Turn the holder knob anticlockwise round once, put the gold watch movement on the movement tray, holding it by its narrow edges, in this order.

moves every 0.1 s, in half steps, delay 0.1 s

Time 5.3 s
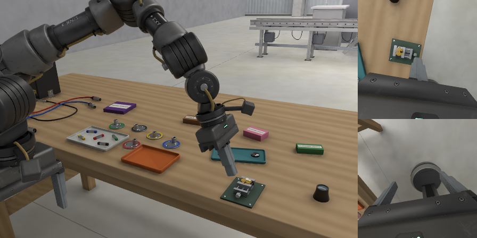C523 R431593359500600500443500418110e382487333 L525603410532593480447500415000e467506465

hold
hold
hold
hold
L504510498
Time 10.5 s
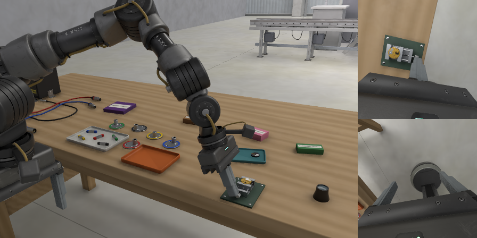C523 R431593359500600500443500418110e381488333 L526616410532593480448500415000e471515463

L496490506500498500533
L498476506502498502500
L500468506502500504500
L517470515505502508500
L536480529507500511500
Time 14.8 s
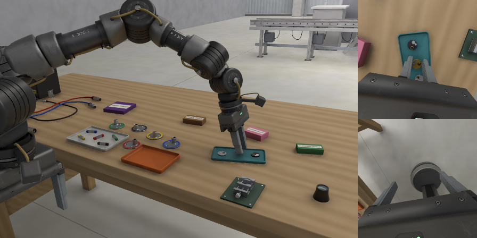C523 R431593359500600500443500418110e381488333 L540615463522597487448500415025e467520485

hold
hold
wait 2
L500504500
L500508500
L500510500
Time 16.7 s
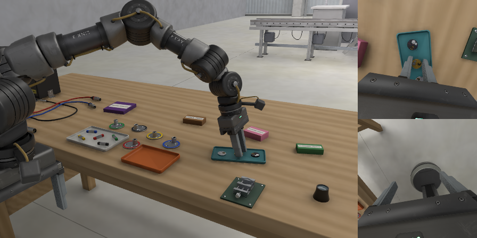C523 R431593359500600500443500418110e381488333 L540618463522597487448500415025e468521485

hold
hold
L498494498
L498480500
L500458500
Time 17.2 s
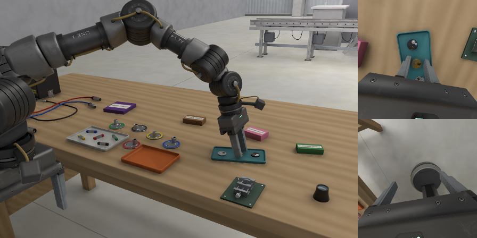C523 R431593359500600500443500418110e381488333 L540617463522597487448500415033e468521485

L500432500
L498418500
L498416498
L500432500
L500454500
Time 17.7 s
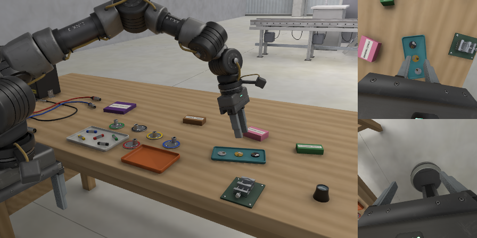C523 R431593359500600500443500418110e381488333 L540600463523596486448500415033e464512486

L502474500
hold
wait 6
L498498500
hold
hold
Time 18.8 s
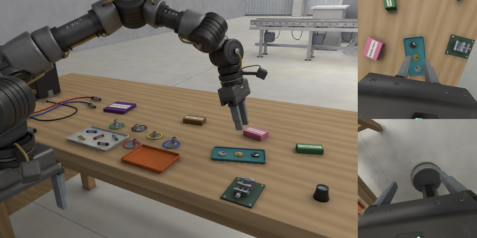C523 R431593359500600500443500418110e381488333 L540595463522597487448500415033e463509486

L500500500
hold
hold
hold
hold
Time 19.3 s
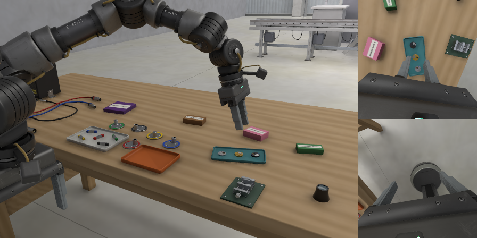C523 R431593359500600500443500418110e381488333 L540595463522597487448500415033e463509486

hold
hold
hold
hold
hold
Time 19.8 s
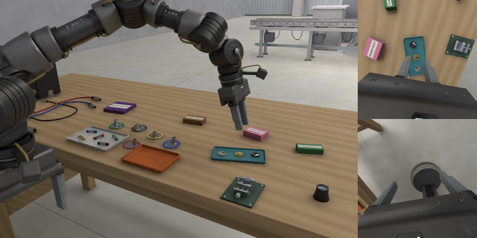C523 R431593359500600500443500418110e381488333 L540595463522597487448500415033e463509486

done
